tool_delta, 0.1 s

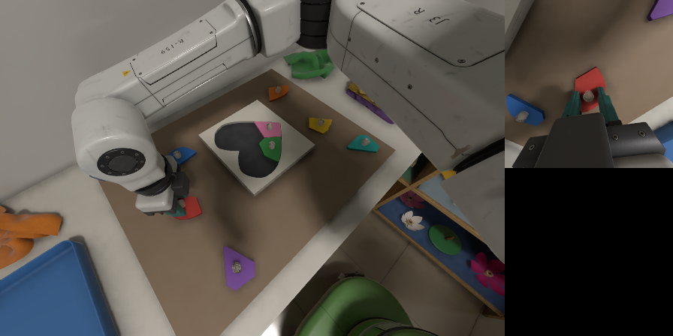R -164 404 143, 0 100 1, 9 1 -100, 32. Base. Head -40 60. Camera 436, 0 87 50, 100 0 0

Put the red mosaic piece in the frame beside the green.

R500500501500500500468 B500500500
